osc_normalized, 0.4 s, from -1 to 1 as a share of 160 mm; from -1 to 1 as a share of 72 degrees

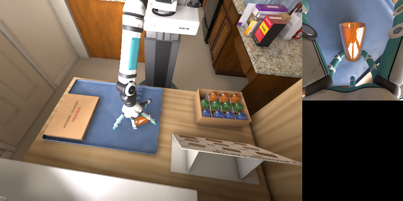R 663 -76 836, 20 13 -97, 91 -39 13, 158, tips 0 -118 127, 111 -36 129, 19 26 152, -69 95 129, -29 -10 152. Base. Camera 986 47 1552, -56 -6 -83, -14 99 2

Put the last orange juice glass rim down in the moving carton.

[-0.005, 0.028, 0.075, -0.031, 0.035, 0.004, -1.00, 0.000, 0.000, 0.000, 0.000, 0.000, 0.000, -0.006, 0.000, 0.001, 0.000, 0.000, 0.000, 0.011, 0.008, 0.004, 0.000, 0.000, 0.000]
